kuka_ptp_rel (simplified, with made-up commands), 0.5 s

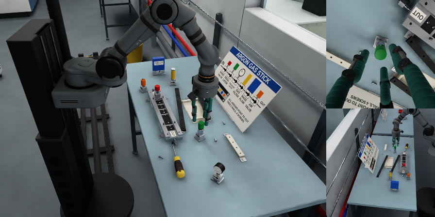R joints 24 -24 37 109 -10 40 -102, 565 -69 116, 0 0 -100, -100 -2 0, 48. Torso joints 816. Base. Camera 404 -993 846, -1 81 -59, 100 1 0

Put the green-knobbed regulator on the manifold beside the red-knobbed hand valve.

PTP_REL {A1 0.14, A2 -0.25, A3 5.09, A4 0.79, A5 1.85, A6 -6.92, A7 2.00}
